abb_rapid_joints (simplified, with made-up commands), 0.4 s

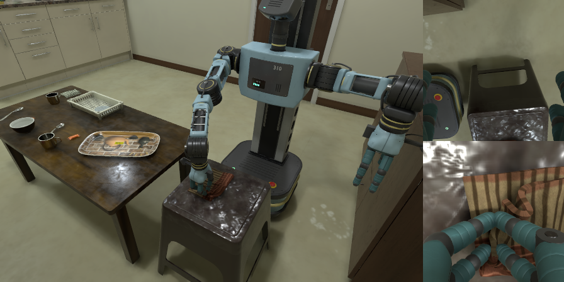R joints 73 -8 -81 23 77 -84 -149, 574 -41 0, -11 0 -99, -99 1 11, 0, tips 18 -4 130, 19 6 132, -19 8 132, -19 -9 132. L joints 108 66 -89 78 -87 108 7, 489 446 277, 0 0 -100, 100 -9 0, 112, tips 19 66 131, 19 -66 131, -19 -66 131, -19 66 131. Torso joints 370. Camera 1128 350 705, -69 -44 -57, -54 84 1
T_ROB_R: MoveAbsJ [73.5,-7.7,-81.4,23.0,76.9,-84.3,-148.7], v10, fine, tool0;
T_ROB_R: g_MoveTo 0.0;
T_ROB_R: Set_thumb [18.4,-3.9,130.4];
T_ROB_R: Set_index [18.6,6.4,131.5];
T_ROB_R: Set_middle [-18.6,8.1,132.3];
T_ROB_R: Set_ring [-18.6,-9.2,132.0];
T_ROB_L: MoveAbsJ [108.1,66.4,-89.0,77.5,-86.7,108.4,6.8], v10, fine, tool0;
T_ROB_L: g_MoveTo 111.7;
T_ROB_L: Set_thumb [18.6,66.1,131.0];
T_ROB_L: Set_index [18.6,-66.0,131.1];
T_ROB_L: Set_middle [-18.6,-66.0,131.1];
T_ROB_L: Set_ring [-18.6,66.1,131.0];
Set_torso [370.2];

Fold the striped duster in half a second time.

T_ROB_R: g_MoveTo 25.8;
T_ROB_R: Set_thumb [18.4,-20.9,131.4];
T_ROB_R: Set_index [18.6,21.4,131.5];
T_ROB_R: Set_middle [-18.6,22.9,130.5];
T_ROB_R: Set_ring [-18.6,-22.5,131.3];
